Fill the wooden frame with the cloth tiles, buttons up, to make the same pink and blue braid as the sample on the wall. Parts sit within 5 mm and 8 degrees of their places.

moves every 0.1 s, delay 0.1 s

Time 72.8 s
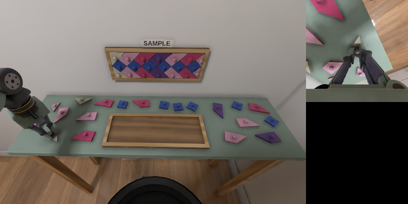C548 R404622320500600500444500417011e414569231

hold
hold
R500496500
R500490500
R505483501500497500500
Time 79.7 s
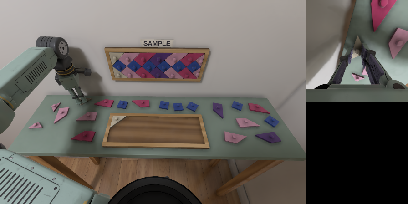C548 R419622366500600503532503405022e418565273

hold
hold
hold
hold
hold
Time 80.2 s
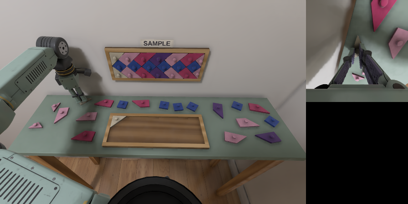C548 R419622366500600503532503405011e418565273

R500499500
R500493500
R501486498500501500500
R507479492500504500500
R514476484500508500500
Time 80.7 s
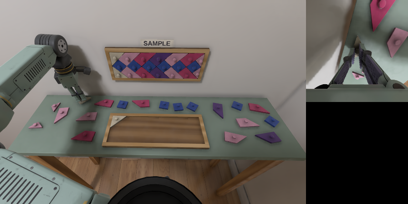C548 R419618365500600503531503405010e418562272

R526477472500513500500
R535483462500516500500
R539490458500519499500
R541494456499521499500
R542497456499522499500
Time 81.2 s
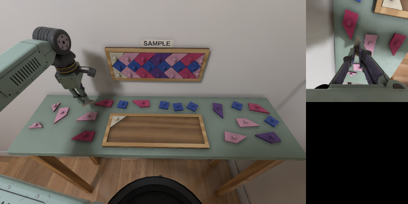C548 R434609349500600504505504400010e415558256

R542499456499521499500
R541502456499521499500
R540505457499521499500
R538507460499520499500
R533508465499517499500
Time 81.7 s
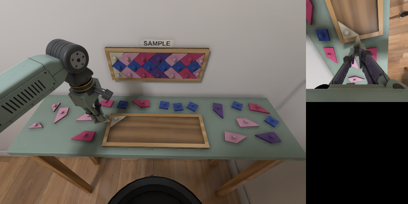C548 R455610327501600504469504405010e415560243

R524509475499512499500
R515509485499507499500
R508507493
hold
hold
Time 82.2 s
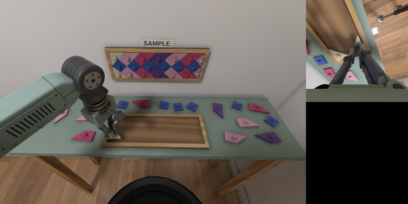C548 R465614317503600502455503411010e414563240

hold
R500508500
R500516500500499500500
R500516500
R499510500
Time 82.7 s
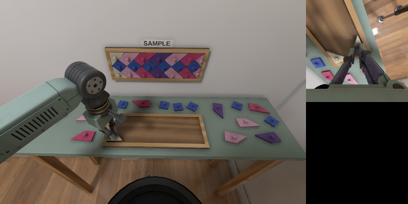C548 R465618317503600502456503410010e414565240

R499506499
R499503499
hold
R500501500
R500501500
hold
R500501500500500500515
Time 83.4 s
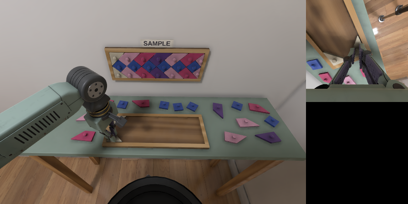C548 R464620317503600502456503410010e414566240

hold
hold
hold
R500499499
R500493499
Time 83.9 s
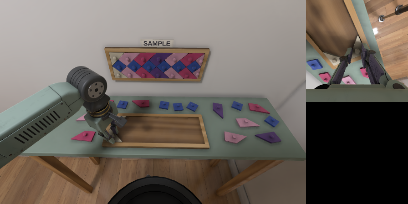C548 R464620317502600502456503410025e414566240

R499486501
R500481509500497500500
R501479518499495500500
R502483531499492500500
R503488543499490500500
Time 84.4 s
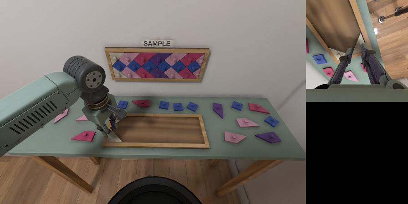C548 R464612322502600502460503408025e415560247

R504494548499489501500
R504498550500488501500
R504502550500487501500
R503506549500487501500
R503510544500488501500
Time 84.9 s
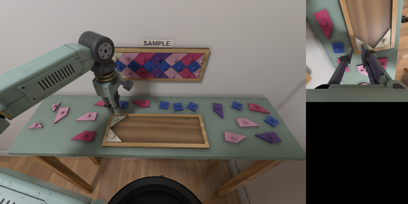C548 R466610346501600500480500402025e419555271

R503513536500490501500
R502514525501493501500
R500513514501496501500
R500509505
hold
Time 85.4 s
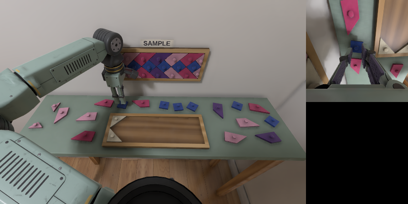C548 R467616360500600500493499400025e423557282

R500500500
hold
R499501500
R499507500
R499512499
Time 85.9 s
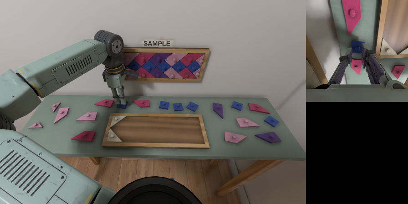C548 R467617360500600500493500400025e422558281

R500513499
R500511500
R500506500
R500502500
hold
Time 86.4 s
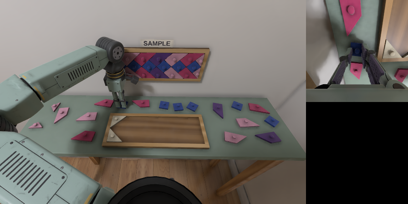C548 R467622360500600500493500400025e422560281

hold
R500500500500500500475
hold
hold
hold
hold
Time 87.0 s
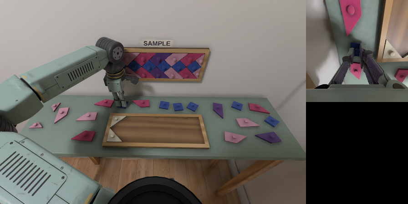C548 R467622360500600500493500400012e422560281

hold
hold
hold
R500496500
R500490500
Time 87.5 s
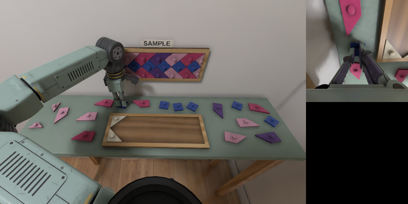C548 R467622360500600500493500400011e422560281

R500482497500502500500
R500476492500506500500
R500475480500512500500
R500478466500518500500
R501485454499522500500
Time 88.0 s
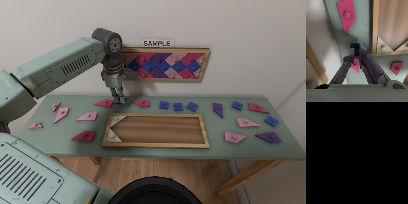C548 R467612354500600501481501402011e420555274

R501493450499524500500
R501501453499524500500
R500507456499522499500
R500510467499517499500
R500512477499512500500
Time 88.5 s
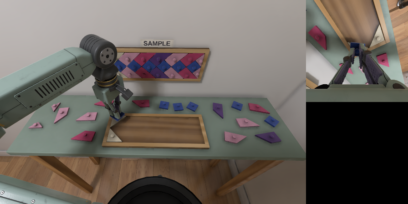C548 R467610331500600501445501417011e415559256

R501509489499506500500
hold
hold
R500500500
hold
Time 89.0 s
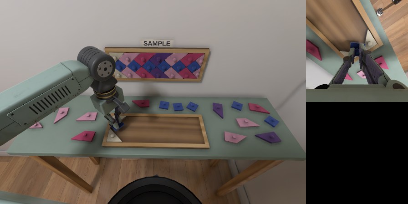C548 R467613327500600500439500421011e415561254

R500505500500501500500
R500513500500502500500
R500517500500502500500
R499513500
R499508500
R499504500
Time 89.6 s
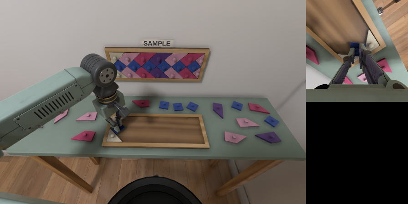C548 R467619327500600500437500422011e414564254

R500502500
hold
hold
hold
R500500500500501500514
hold
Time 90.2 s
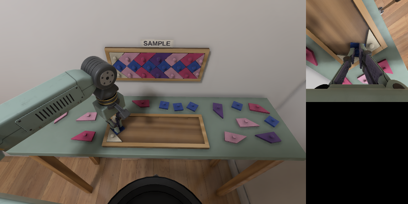C548 R467620327500600500437500423011e414565254

hold
hold
hold
hold
R500496500
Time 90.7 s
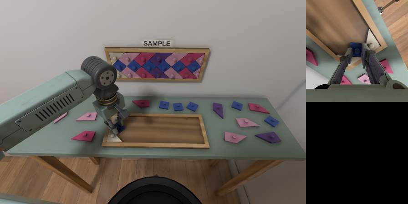C548 R467620327500600500436500423025e414565254

R500489500
R494483502500498500500
R483480506500496500500
R468482510500493500500
R454486515500491500500
